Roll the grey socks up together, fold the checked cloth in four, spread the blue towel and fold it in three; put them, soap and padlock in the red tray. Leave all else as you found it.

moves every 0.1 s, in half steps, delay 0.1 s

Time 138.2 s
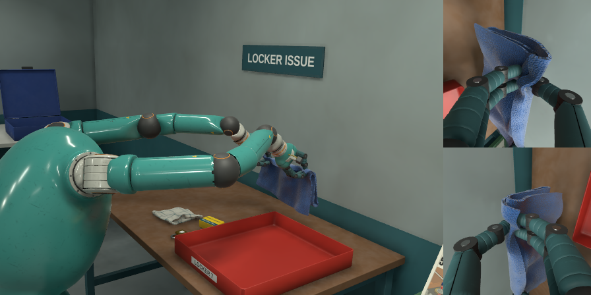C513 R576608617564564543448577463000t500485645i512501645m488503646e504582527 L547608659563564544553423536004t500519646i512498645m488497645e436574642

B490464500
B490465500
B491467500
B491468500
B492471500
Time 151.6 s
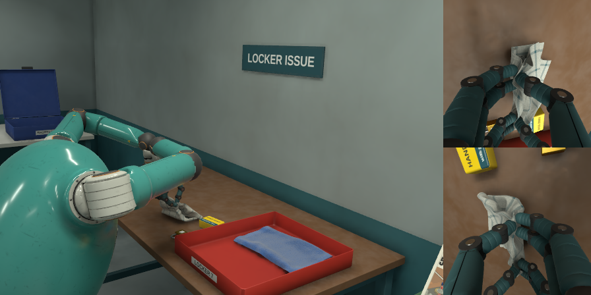C513 R461643637522596517424528441000t500491644i512505644m488504646e477588560 L446644657523596517575472559000t500506644i512493646m488494646e362575664

R527382489504510492500e509426488 L529382498504508495500
R536398478502508493500e522440476 L538398484505506494500
R549420462504506495500e540456467 L547420466506504495500
R567448443505504494500e567470443 L564446446506502495500
R580472426505502494500 L576470429505500494500
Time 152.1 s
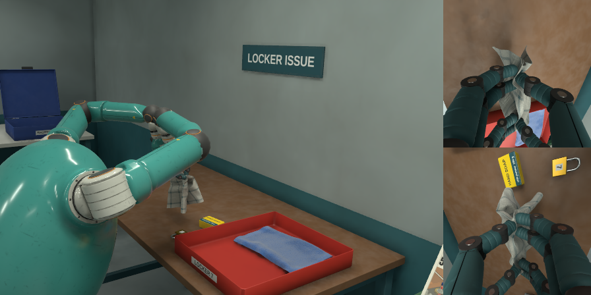C513 R470616631529594520423535447000t500491644i512505644m488504646e483571554 L456617651529594520577465553000t500506644i512493646m488494646e367567663

R588490415502500493500 L584486415505500494500
R593496408504500492500 L589494409507500492500
R592500407505502494500 L589498409507500492500
R591500405504502495500 L588498407504500492500e616494457
R592500407502500493500 L588498407504500492500e610488446
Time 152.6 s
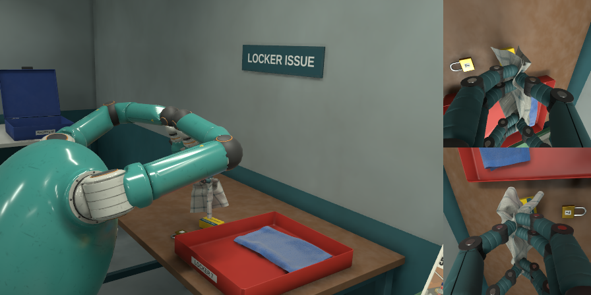C513 R494613608535590525425543449000t500491644i512505644m488504646e505570531 L480614628534591524575458551000t500506644i512493646m488494646e397567659

R594500405502500493500 L589498406504500492500
R594498405505500494500 L589498406505500494500
R594502405505502494500 L588502407505500494500
R594498405504502492500e516498379 L589498406505500491500
R592498407502500493500 L588498407505498491500
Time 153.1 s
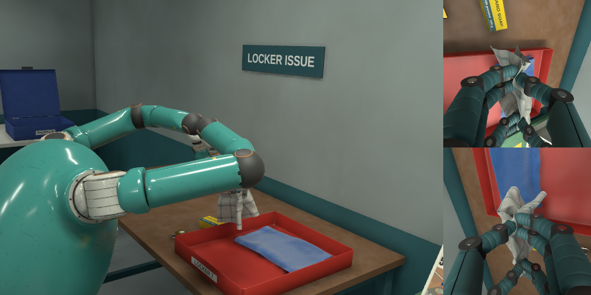C513 R518612583541587529428550451000t500491644i512505644m488504646e517572500 L504613603540587528572451549000t500506644i512493646m488495646e425565641

R592500407502500493500 L587498406507500492500
R594500405505500494500 L588498405507500492500
R594500405505500494500 L589500406504500492500
R592500407504502492500 L586500409504500492500
R584498415504502492500 L578500418505500494500
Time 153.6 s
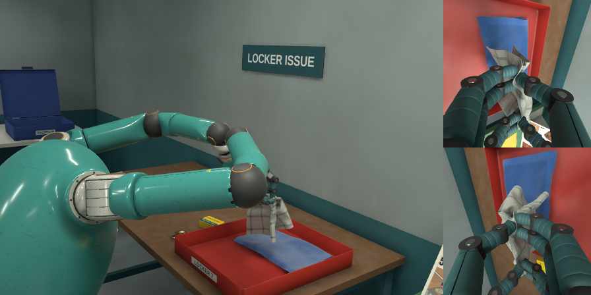C513 R543612558546583532432556453000t500491644i512505644m488504646e515573469 L529613578545583532568445547000t500506644i512493646m488495646e445567613

R576498424505500494500 L571500425505500494500
R561500441504500495500 L556500442504500495500
R536500468 L530500470502500496500
L508500494
hold
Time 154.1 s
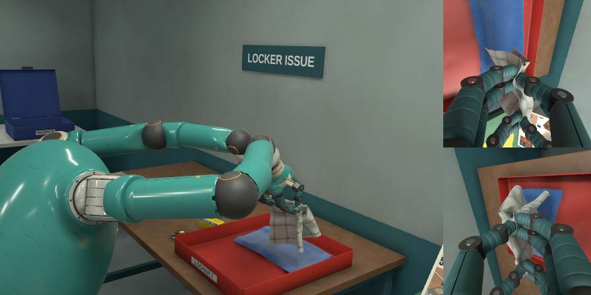C513 R557611543549580534434560455000t500491644i512505644m488504646e509572453 L543612563549580534566441546000t500506644i512493646m488495646e451570583

hold
hold
hold
hold
hold
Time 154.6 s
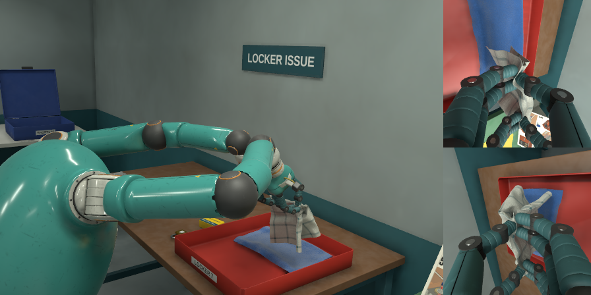C513 R557611544550580534434560455000t500491644i512505644m488504646e509572452 L543612564549580534566440546000t500506644i512493646m488495646e451570583

hold
hold
hold
hold
hold
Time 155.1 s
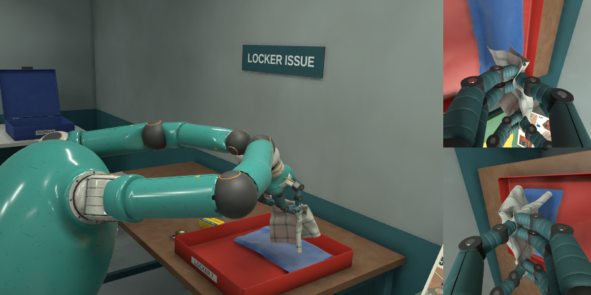C513 R557611544550580534434560455000t500491644i512505644m488504646e509572453 L543612564549580534566440546000t500506644i512493646m488495646e451570583

hold
hold
hold
hold
hold
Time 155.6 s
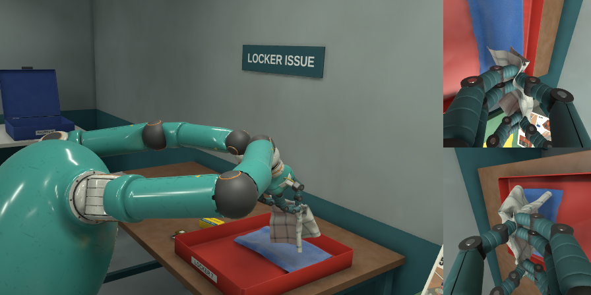C513 R557611544550580534434560455000t500491644i512505644m488504646e509572453 L543612564549580534566440546000t500506644i512493646m488495646e451570583

hold
hold
hold
hold
hold
R495536496e498500497 L491534502
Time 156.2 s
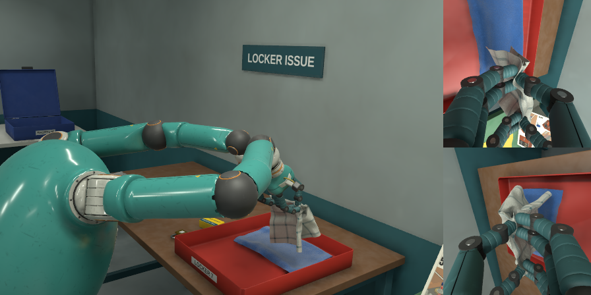C513 R557611544550580534434560455000t500491644i512505644m488504646e509572453 L543612564549580534566440546000t500506644i512493646m488495646e451570583

R486572495498502501500 L482568499
R481586492498502504500 L478582497500500503500
R479584489 L475580494498500504500
R473580481498500504500 L469576486496500505500
R465576474495500506500 L461572479496500505500
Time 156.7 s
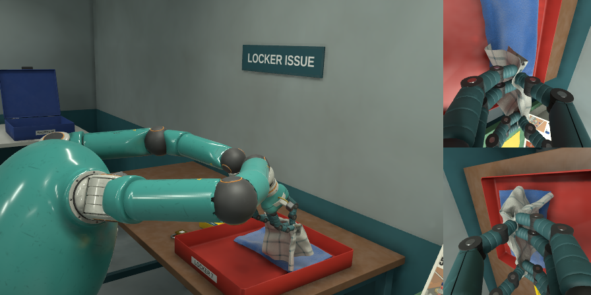C513 R553627542548581533433559454000t500491644i512505644m488504646e509575451 L539628562548581533567441546000t500506644i512493646m488495646e452577589

R462572471495502506500 L457570477496500505500
R460572470496502505500 L455570474495500506500
R458570469496500505500 L454568473496500508500
R457566467496500505500 L454566473
R458560469496502505500 L454558473498498504500
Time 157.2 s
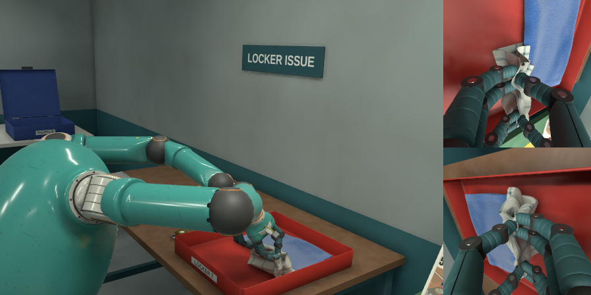C513 R542646535544584530430553452000t500491644i512505644m488504646e507579446 L528647555544585530570447548000t500506644i512493646m488495646e452585592

R458554469 L454554473
R461548469500500503500 L455548474500500503500
R462544471500500503500t500528482i500483491m500476486 L459542476500500503500t500473483i500522488m500521488
R477528480t500520489i500490495m500485491 L473524485t500482489i500515492m500513492
Rt500502497i500504500m500502498 Lt500500498i500499498m500498498
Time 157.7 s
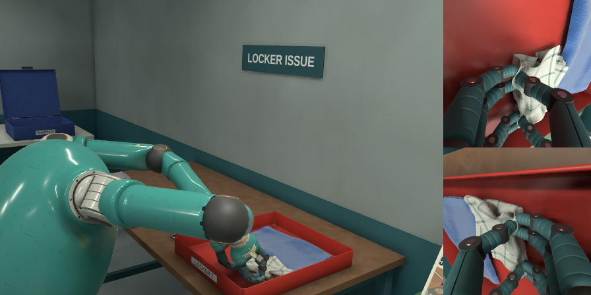C513 R530660527542586529429551451000t500491644i512505644m488504646e504581442 L517660547542586529571449548000t500506644i512493646m488495646e452592591

Rt500489501i500513502m500514500 Lt500513502i500489501m500487501
Rt500487502i500515503m500516501 L497502502t500516502i500487501m500485501
Rt500487502i500512502m500514501 Lt500515502i500488502m500487502
Rt500495501i500505501m500506501 Lt500506501i500495501m500495501
Rt500499500i500501500m500501500 Lt500501500
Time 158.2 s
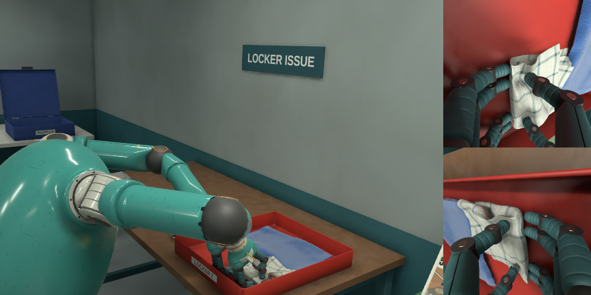C513 R530661526542586528428550452022t500480645i512519647m488519647e504581441 L515661547542586529571449549023t500521645i512481646m488481646e452593591

R498498501498500501500 L499498498498500501500t500499500
R492486496493500510500 L492486493493500510500
R487470490486500518500 L486468491487500520500
R491444492481500527500 L490442493481500527500
R498422497476500534500 L496422498477500535500
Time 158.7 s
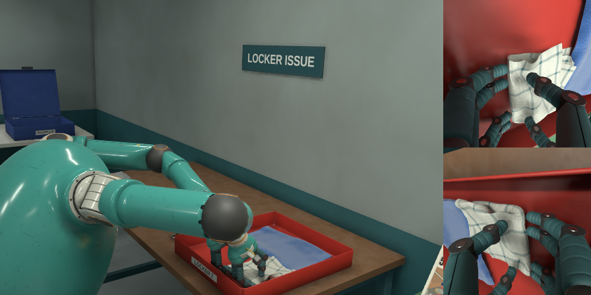C513 R528658525536590524425543449025t500478646i512520647m488520647e504579442 L513658546535590524575457551025t500522646i512480647m488480647e452591592

R500408500475500537500 L500410500475500537500
R498414501477500535500 L500416500477500535500
R498446501484500522500e514488532 L500448500486502521500
Re507490515 L500482500
R499500498498500501500 L500498500500500500500
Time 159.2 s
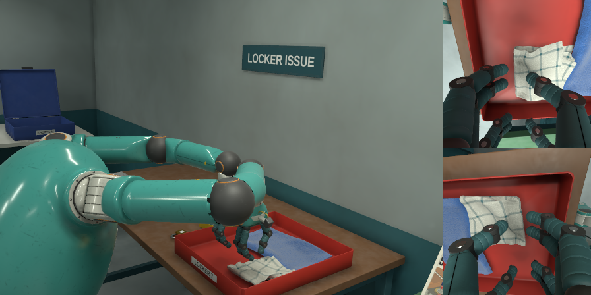C513 R527638524508600505418510444025t500479646i512520647m488520647e507574449 L512638545508600505582491556025t500522646i512480647m488480647e452584591

R500500500
R500500500t500496500i500504500m500504500 L495502506500502500500t500504500i500496500m500496500
R504494492500510503500t500487500i500513500m500513500 L473496546501512502500t500512500i500488500m500488500
R508488484501520504500t500483500i500517500m500517500 L449490587501522504500t500520500i500480500m500480500
R511486481500526503500 L436488607499526506500t500524500i500475500m500475500
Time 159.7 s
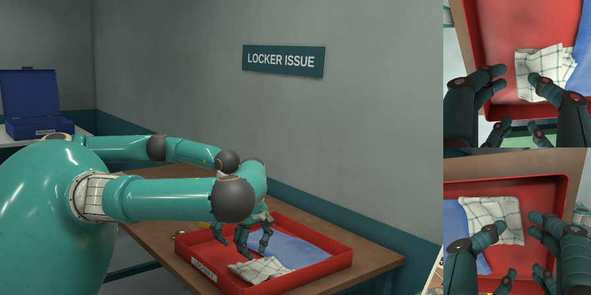C513 R527637523507600504416508446034t500474646i512525647m488525647e507573449 L510638549507600505584491553033t500526646i512476647m488476647e452583597

R511486481500526503500 L432486608498528504500t500526500i500473500m500473500
R510484480500526503500 L432488608501528504500t500521499i500479499m500479499
R510484480500524503500 L432488608501528504500t500512499
R511486481498524504500 L432488608499530506500
R511486481498526504500 L433488610499530506500
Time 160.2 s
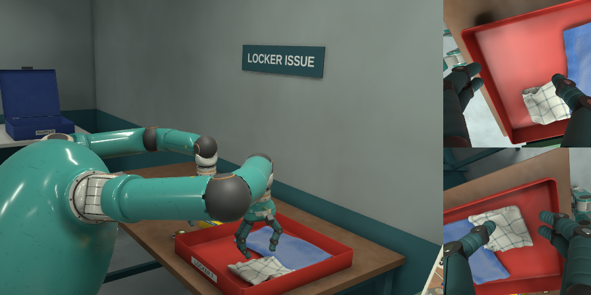C513 R530633518505600503405506468059t500461646i512538647m488538647e505571446 L492634577505600503595494530100t500559645i512442647m488442647e439583630

R511486481500526503500 L433488607499528506500t500501500i500499500
R510486480500524503500 L434488604499528506500
R510486480498524504500 L432490605499528506500e407488569
R509488483498524504500 L432490605501528504500
R509490483500526503500 L431492604498528504500
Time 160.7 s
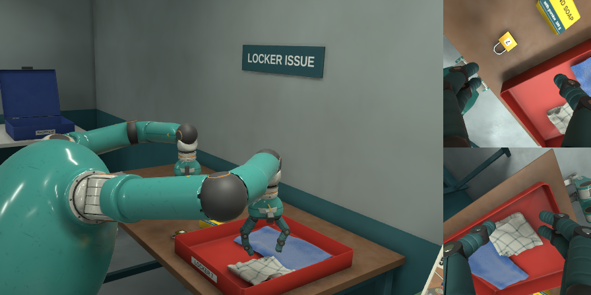C513 R532629513502600501400502491059t500461646i512538647m488538647e503570444 L473631606502600501600498503104t500561645i512440646m488441646e415582653

R508488481500526503500 L430494602498528504500
R507490482498522501500 L425500600500526503500
R508492484498520501500 L424502598500522503500
R508494484498520501500 L422504595500520503500
R507494482500520500500 L420504596501520502500
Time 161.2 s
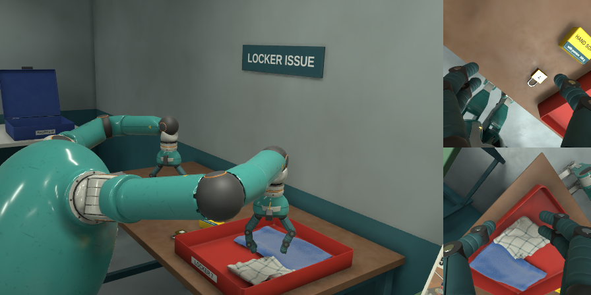C513 R535627508500600501401500513059t500461646i512538647m488538647e502569442 L453630634500600500598500478104t500561645i512440646m488441646e385580665

R505494484500520500500 L418508593501522502500e390476498
R503496485500518500500 L418510590501522502500e396470489
R503498485500518500500 L417512592501520502500
R506498485500518500500 L417512592501520502500
R506498485500520500500 L415512593500520500500
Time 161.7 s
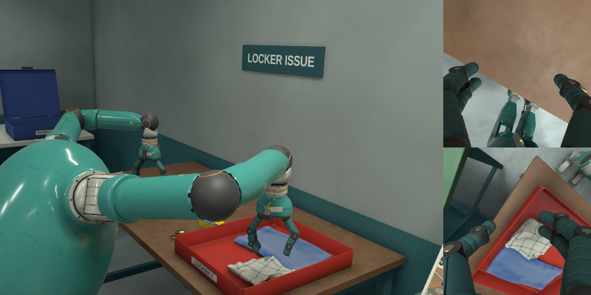C513 R536625504500600501405500531059t500461646i512538647m488538647e499568439 L430632660500600501592501460104t500561645i512440646m488441646e356574663

R505498486500520500500 L417512592500520500500
R503498485500518500500 L417512592501520502500
R503498485500518500500 L417512592501520502500
R505496486500518500500 L417512592500520500500
R505496486498518501500 L417512592500522500500
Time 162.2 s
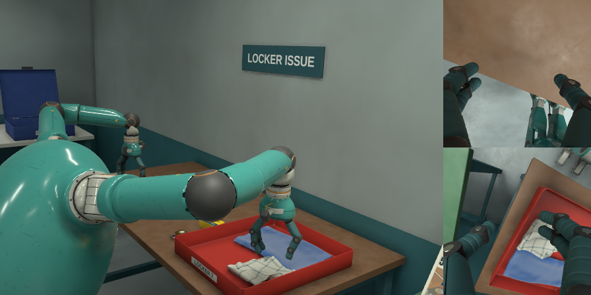C513 R537625500500600501412500548060t500461646i512538647m488538647e497567437 L407636685499600501583501444104t500561645i512440646m488441646e339567656

R505498486498520501500 L417512592501522502500
R505498486500520500500 L417512592501520502500
R505498486500518500500 L418514593500520500500
R503498485500518500500 L418514593500520500500
R503498485500518500500 L417514592501520502500
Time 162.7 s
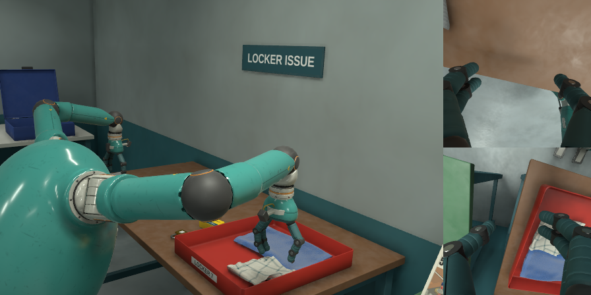C513 R538624496500600501422499562060t500461646i512538647m488538647e496567435 L384639710499600501571501429104t500561645i512440646m488441646e336566654

R505498486500518500500 L422512585501520502500
R504498492500512500500 L450506553
hold
L500498503503502500500
hold
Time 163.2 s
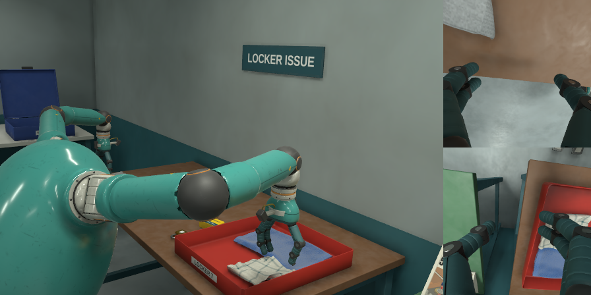C513 R539623493500600501430499572060t500461646i512538647m488538647e494566434 L368641727499600501562502421104t500561645i512440646m488441646e340572658

hold
L502502499
B504504500
B511511500
B518519499
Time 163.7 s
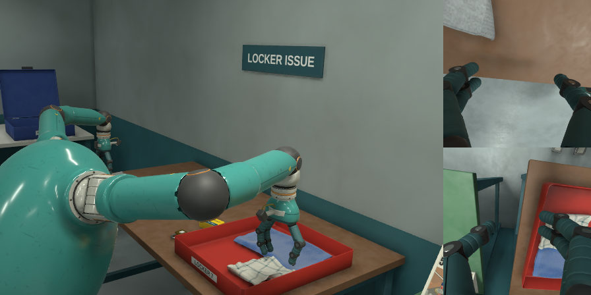C513 R539623494500600501430499571060t500461646i512538647m488538647e495566435 L368641727499600503561503421104t500561645i512440646m488441646e340572659

L500506507 B524525499
B529529499
B531531499
B530531498
B527529498
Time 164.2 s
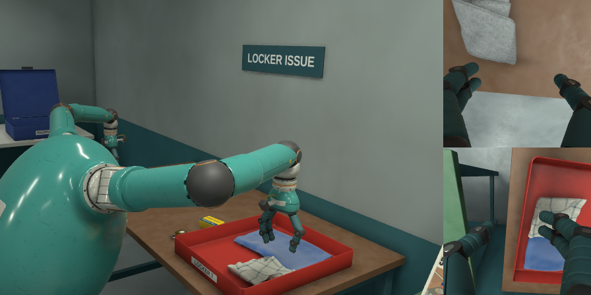C513 R543623512500600501430499572060t500461646i512538647m488538647e497566453 L372641746499600503561503421104t500561645i512440646m488441646e343572677

B523524499
B517518500
B510510500
hold
hold
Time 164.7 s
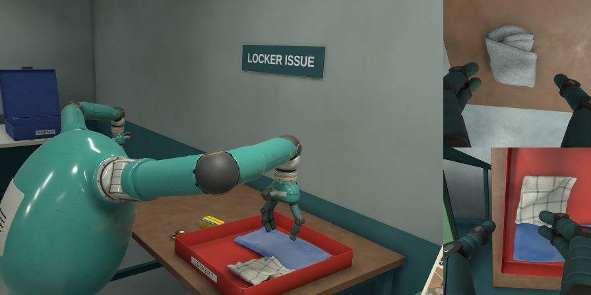C513 R545623528500600500430500572060t500461646i512538647m488538647e500566469 L376641763499600502560503420104t500561645i512440646m488441646e347572694

hold
hold
hold
hold
hold
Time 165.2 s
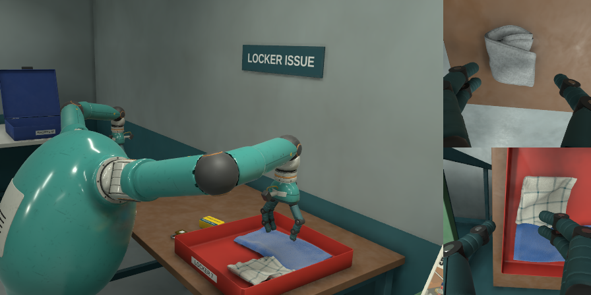C513 R545623527500600501431499572060t500461646i512538647m488538647e500566469 L375641762499600503560503420104t500561645i512440646m488441646e347572693

L500502500
L497526502500498500500
L492556503
L488572504500496500500
L488574504500496500500
L488568504500496500500
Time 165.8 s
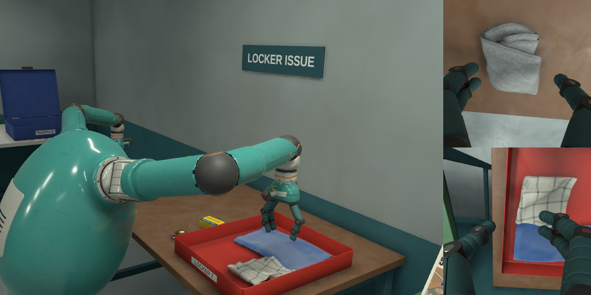C513 R545623527500600501431499572060t500461646i512538647m488538647e500566469 L374651763499600502562503421104t500561645i512440646m488441646e348575694

L491560504
L494542502500498500500
L498526501
L500516500
L502514499
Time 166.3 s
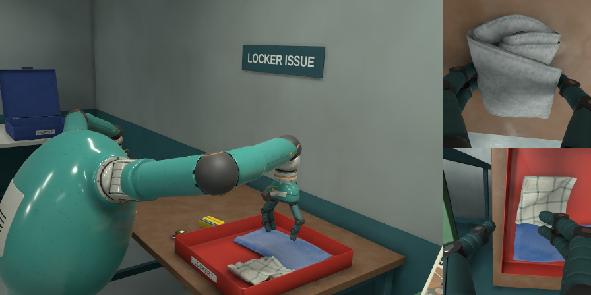C513 R545623527500600501431499572060t500461646i512538647m488538647e500566469 L372664764499600502564503423104t500561645i512440646m488441646e350581696

L502512499
L502510499
hold
L502508499t500500501
hold
Lt500496501i500503501m500503501
Lt500488500i500512500m500512500
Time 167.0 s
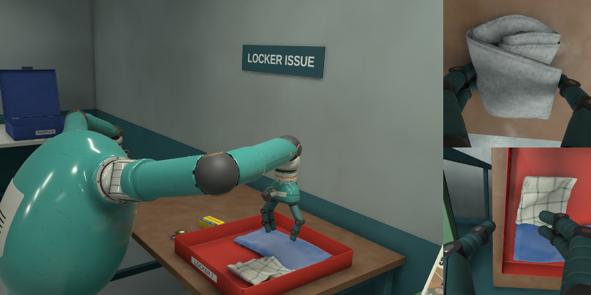C513 R545624527500600501431499572060t500461646i512538647m488538647e500566469 L372664764499600502564502423104t500561645i512440646m488440646e350581696

Lm500513500
L500508500t500489500i500512500m500512500
Lt500491500i500513500m500513500
Li500513500m500513500
Lt500491500i500513500m500513500
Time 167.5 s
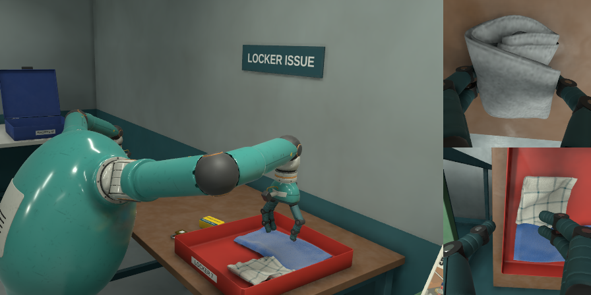C513 R545624527500600501431499572060t500461646i512538647m488538647e500566469 L372664764499600502564502423084t500554645i512452646m488453646e350581696

L500508500t500490501i500512501m500512501
Lt500489501i500512501m500512501
Lt500489500i500512500m500512500
Lt500488500i500512500m500512500
Lt500488500i500511500m500506500
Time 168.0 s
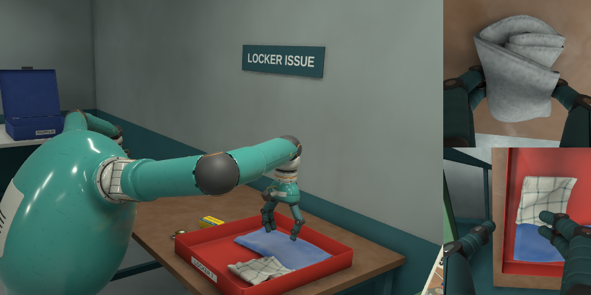C513 R545623527500600501431499572060t500461646i512538647m488538647e500566469 L372664764499600503564503423058t500544646i512468647m488470647e349581696

Lt500488500i500505500m500505500
Lt500488500i500505500m500505500
Lt500488500m500504500
L498508501i500501500m500501500
Lt500489497i500509497m500509497
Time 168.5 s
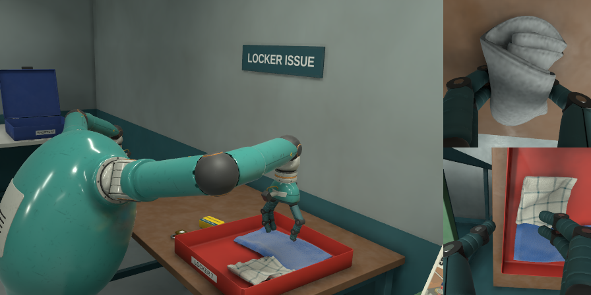C513 R545624527500600501431499572060t500461646i512538647m488538647e500566469 L372664764499600502564502423036t500531646i512478647m488478647e350581696

Lt500478492i500520493m500520493
L498508501t500470486i500526489m500527489
Lt500476490i500520492m500520492
L500504500t500483494i500514495m500515495
L500506500t500488496i500510497m500510497
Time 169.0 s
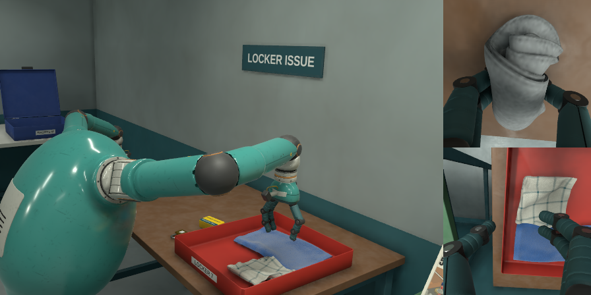C513 R545623527500600501431499572060t500461646i512538647m488538647e500566469 L372664764499600502564502423014t500519642i512488644m488488644e350581696

L500508500t500492498i500507498m500508498
Lt500495499i500505499m500505499
Lt500498501i500503500m500503500
Lt500500501i500502500m500502500
Lt500501501i500501500m500501500
Lt500501501i500501500m500501500
Lt500502501
L502510499m500501500
L502508499t500502501i500501500
Lt500502501
Lm500500501
Li500500501
hold
Lt500501501
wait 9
L502508499
hold
hold
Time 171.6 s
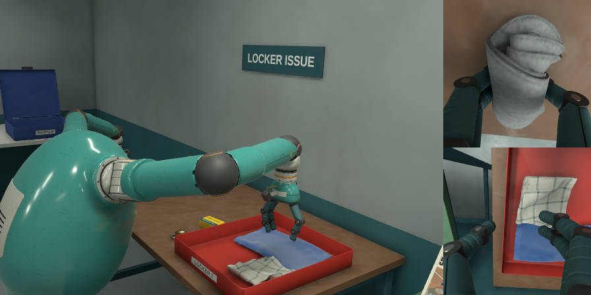C513 R545623527500600501431499572060t500461646i512538647m488538647e500566469 L372664764499600503564503423022t500524645i512485647m488485647e349581696

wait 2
L507458490
L513408477
L522390466
L534414449
L549444429m500502499
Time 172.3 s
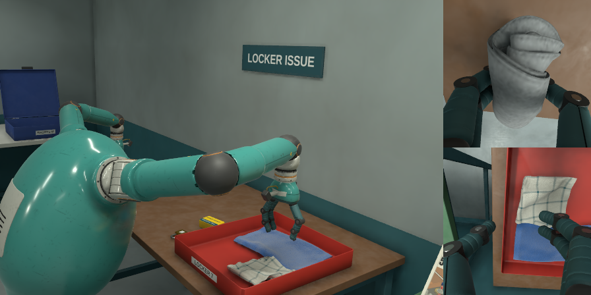C513 R545623527500600501431499572060t500461646i512538647m488538647e500566469 L376647758499600503564503423024t500526646i512484647m488484647e345572693

L561470413498502501500
L566486402
L569490396
L570492398
L569492399499502498500
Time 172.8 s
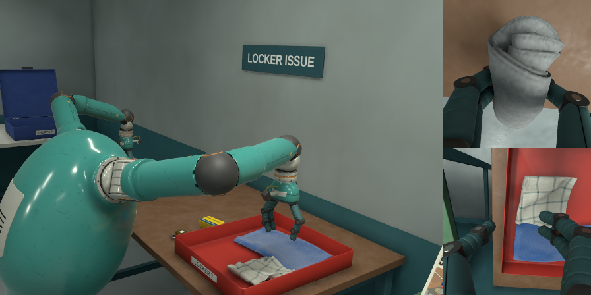C513 R545623527500600501431499572060t500461646i512538647m488538647e500566469 L393640733498600502563503422024t500526646i512484647m488485647e339561686

L570492398
L570490398
L572490400
L570492401498502501500
L569492399
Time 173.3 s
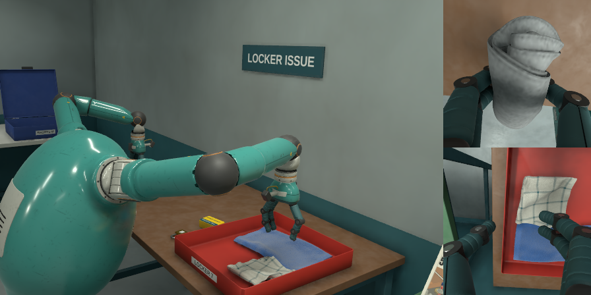C513 R545623527500600501431499572060t500461646i512538647m488538647e500566469 L413638705499600502562502422024t500526646i512484647m488485647e341562688

L570492398e555546539
L570492401499500498500e570550539
L572492400e588558539
L568496398e601558533
L566496396499502498500e615550522
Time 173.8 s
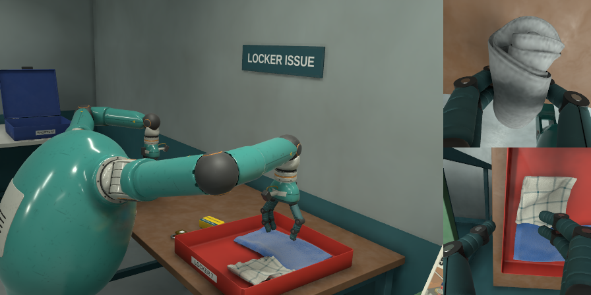C513 R545624527500600501431499572060t500461646i512538647m488538647e500566469 L432636677499600501561502421024t500526646i512484647m488485647e359576698

L567496393e625544512
L565500394e633538499
L562502394
L561502393
L560502391499502498500
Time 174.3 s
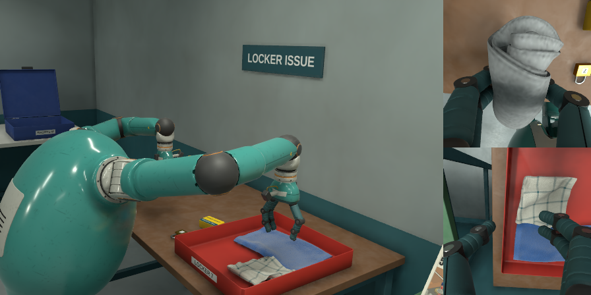C513 R545623527500600500431499572060t500461646i512538647m488538647e500566469 L449635648499600501560501420024t500526646i512484647m488485647e393588700

L560504391e622492449
L560504391e617482438
L560502391e609492429
L559504389e602502419
L560504391499502498500e593502414
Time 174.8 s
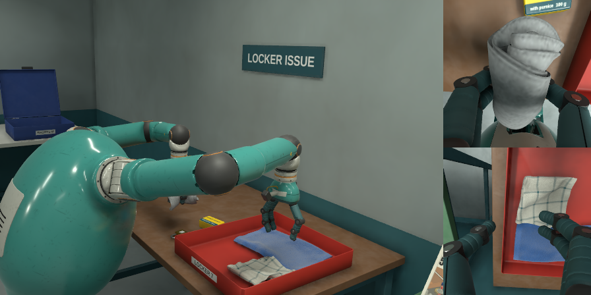C513 R545623527500600501431499572060t500461646i512538647m488538647e500566469 L466636619499600501560501420024t500526646i512484647m488485647e427588684

L560504391
L558504392497502500500
L559502389
L557504391
L559504389499502498500
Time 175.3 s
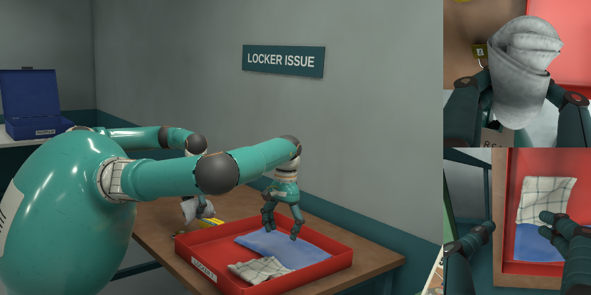C513 R545623527500600501431499572060t500461646i512538647m488538647e500566469 L483637589499600500559501419024t500526646i512484647m488485647e450588658

L558508395
L547526411
L536548432
L522580463
L509602486
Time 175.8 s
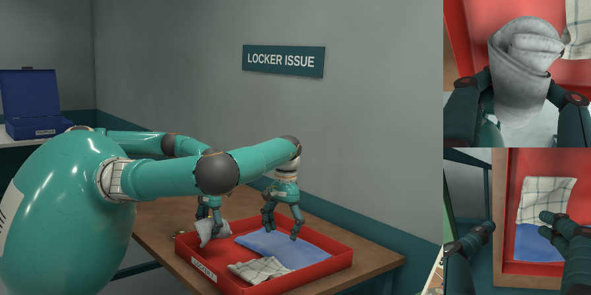C513 R545623527500600501431499572060t500461646i512538647m488538647e500566469 L496645565499600500558501419024t500526646i512484647m488485647e458589631

L502590499
L500564500m500501500
L500534500t500502500i500496500m500496500
Lt500507500i500487500m500487500
Lt500510500i500482500m500482500
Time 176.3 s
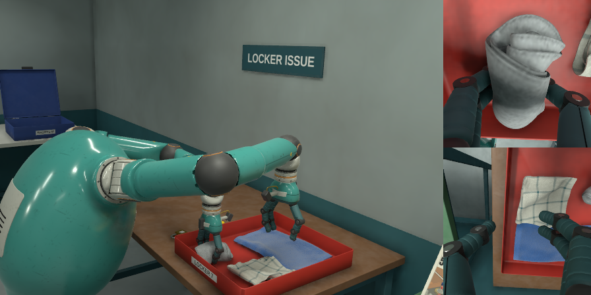C513 R545623527500600501431499572060t500461646i512538647m488538647e500566469 L496663565500600500558500419028t500527646i512482647m488482647e458599628

Lt500509499i500485499m500484499
hold
Lt500502500m500496500
Lm500499500
L500496500t500504500i500495500m500495500
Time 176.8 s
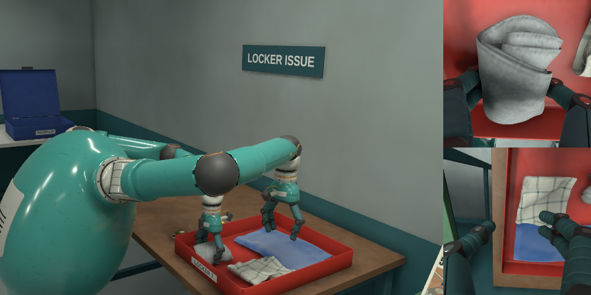C513 R545623527500600501431499572060t500461646i512538647m488538647e500566469 L496663565500600500558500419056t500537645i512465646m488464647e458599628

L500478500t500508500i500491500m500492500
L500456500
L498428501
R497500502t500499500i500501500m500501500 L499410506500498500500t500503500i500497500m500496500
R484502515 L499412521500488500500t500503500i500497500m500496500
